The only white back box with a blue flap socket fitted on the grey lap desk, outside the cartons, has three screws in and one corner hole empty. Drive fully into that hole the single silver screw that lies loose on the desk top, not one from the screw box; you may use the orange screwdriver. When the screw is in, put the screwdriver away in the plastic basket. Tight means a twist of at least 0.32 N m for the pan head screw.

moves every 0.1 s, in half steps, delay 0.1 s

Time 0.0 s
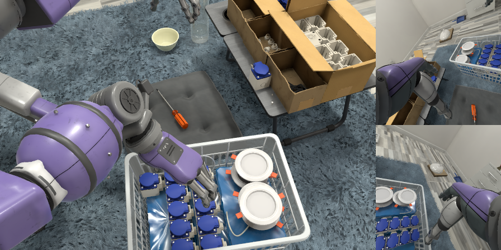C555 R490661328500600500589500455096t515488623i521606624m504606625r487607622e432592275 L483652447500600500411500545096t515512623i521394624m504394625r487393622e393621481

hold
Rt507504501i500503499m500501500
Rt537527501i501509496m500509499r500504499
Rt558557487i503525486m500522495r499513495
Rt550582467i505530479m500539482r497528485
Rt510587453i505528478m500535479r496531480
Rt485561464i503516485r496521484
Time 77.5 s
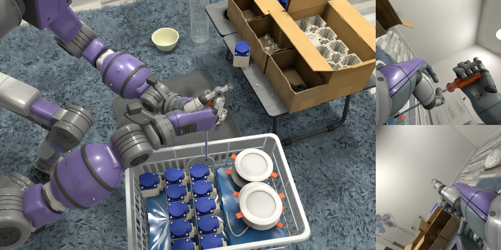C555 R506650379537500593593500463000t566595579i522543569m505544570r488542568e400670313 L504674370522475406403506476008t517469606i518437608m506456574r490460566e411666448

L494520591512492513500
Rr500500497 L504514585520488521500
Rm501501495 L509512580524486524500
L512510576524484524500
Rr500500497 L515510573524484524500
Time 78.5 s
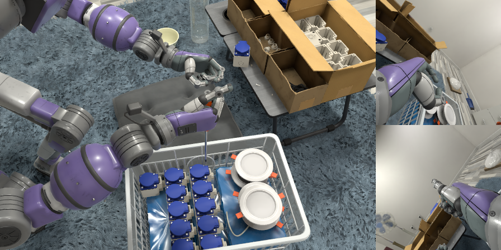C555 R506650379537500593593500463000t566595579i522543569m505543569r488541567e400670313 L509684412544523413414484452008t517469606i518437608m506456574r490460566e400649467

L523516546523484526500e512494509
L524516542525484524500e521498507
R500500500 L525516536524484524500e526502504
Rr500500496 L526518532524484524500e535506499
L529520527525484526500e543508499
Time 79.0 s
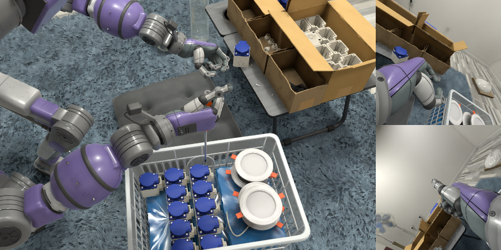C555 R506650379537500593593500463000t566595579i522543569m505543569r488541567e400670313 L515689423547551428426479436008t517469606i518437608m506456574r490460566e406648469

L527520524525486526500e552508497
L528520522525486526500e558506496
L530522523525484526500e562504495
L530522523525484524500e567502494
L532520523525484524500
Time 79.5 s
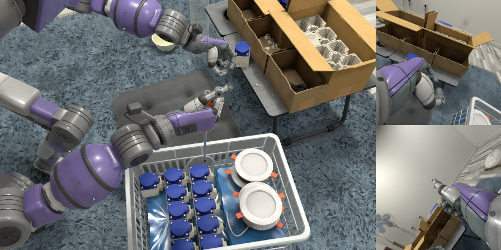C555 R506650379537500593593500463000t566595579i522543569m505543569r488540567e400670313 L523696431541575449441479422008t517469606i518437608m506456574r490460566e421650468

L532522523525484526500
L529522525523484526500
L529522525523486526500
L532522523525486526500
L534524524525484526500
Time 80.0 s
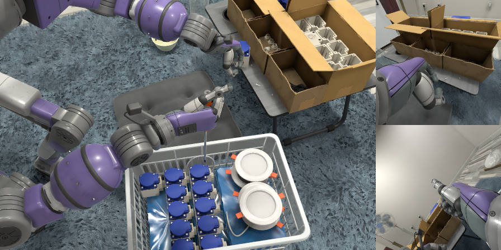C555 R506650379537500593593500463000t566595579i522543569m505543569r488540567e400671313 L530702438528592472457486411008t517469606i518437608m506456574r490460566e440650461

L534528522524484524500
L544542524522486521500
L554554524522486521500
L555564520517490516500
L545562512510494508500
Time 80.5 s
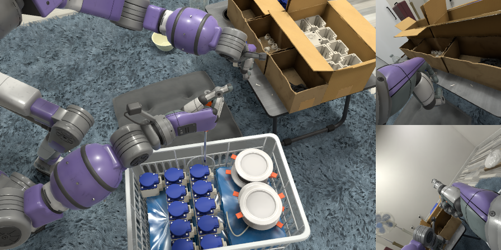C555 R506650379537500593593500463000t566595579i522543569m505543569r488540567e400671313 L542713445509599495471498404008t517469606i518437608m506456574r490460566e459652443

L525554506505498503500
R500500500 L508538502502500500500
L500522500
hold
L500502498
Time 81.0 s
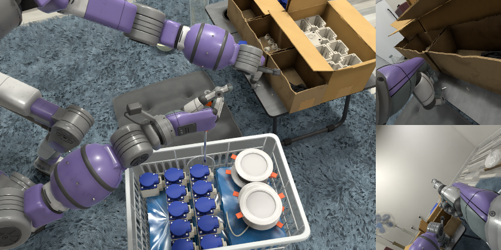C555 R506650379537500593593500463000t566595579i522543569m505543569r488540567e400671313 L546724446506600499473500404008t517469606i518437608m506456574r490460566e464652435

hold
L500502500
L500506498500498500500
L500512498
L500514498500498500500
L500512500
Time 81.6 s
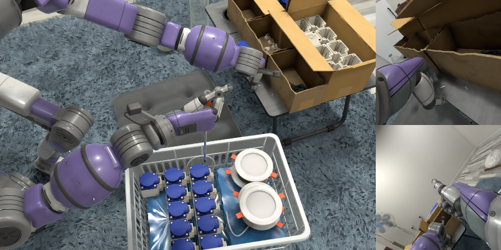C555 R506650379537500593593500463000t566595579i522543569m505543569r488540567e400671313 L546725446507600498473500404008t517469606i518437608m506456574r490460566e465653433

L500510500
L500508500
hold
hold
hold
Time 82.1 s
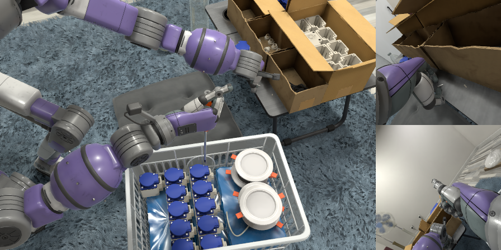C555 R506650379537500593593500463000t566595579i522543569m505543569r488540567e400671313 L546727446507600499474500403008t517469606i518437608m506456574r490460566e466653432

Lt500495500i501505500
hold
Li500505500
Lt500498500i500505500
Li500505500
Lt500499500i501505500
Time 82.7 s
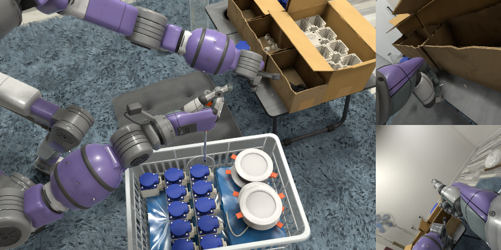C555 R506650379537500593593500463000t566595579i522543569m505543569r488540567e400671313 L546727446507600499474500403000t517464607i519445608m506456574r490460566e466653432

Lt500498500i501504500
Lt500501500i500501500
Lt500500499i500501499m500500499r500500499
Lm500500498r500500498
Lt500498499i500503499
